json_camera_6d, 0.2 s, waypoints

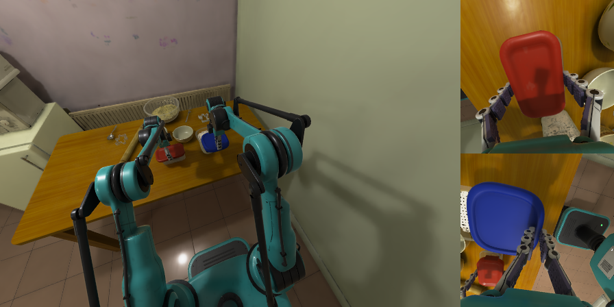R -65 -45 851, 0 63 77, 38 71 -58, 11. L -370 -6 946, -1 54 84, -36 -79 50, 96. Camera 821, 0 -63 -77
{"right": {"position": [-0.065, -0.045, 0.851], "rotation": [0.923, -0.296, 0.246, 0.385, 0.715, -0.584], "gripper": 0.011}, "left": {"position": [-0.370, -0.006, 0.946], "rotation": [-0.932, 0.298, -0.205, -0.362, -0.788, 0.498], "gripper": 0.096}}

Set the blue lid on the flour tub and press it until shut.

{"right": {"position": [-0.064, -0.045, 0.851], "rotation": [0.923, -0.296, 0.245, 0.384, 0.714, -0.585], "gripper": 0.000}, "left": {"position": [-0.375, -0.005, 0.969], "rotation": [-0.932, 0.300, -0.204, -0.363, -0.796, 0.485], "gripper": 0.087}}
